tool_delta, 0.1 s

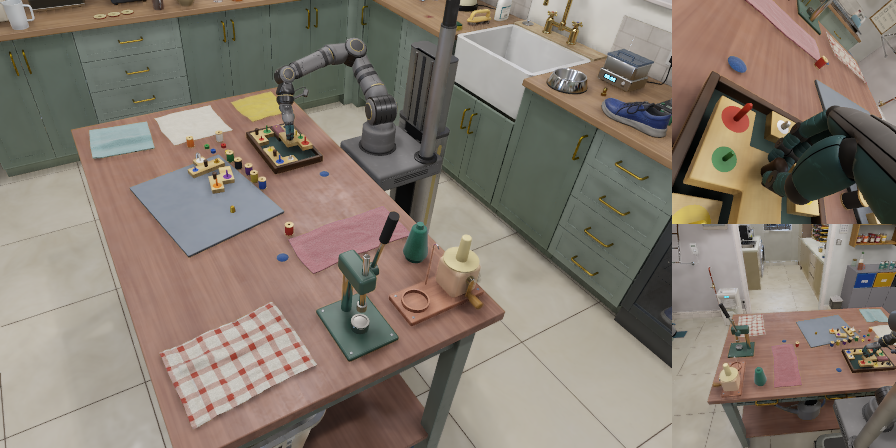R -136 1013 1681, 2 100 0, 6 0 -100, 7, tips 13 30 104, 20 50 105, 6 50 104. Base. Camera 1084, 2 65 76, 100 -4 0

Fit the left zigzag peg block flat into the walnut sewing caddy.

R500500501500500499493t501513495i499493498m499494498
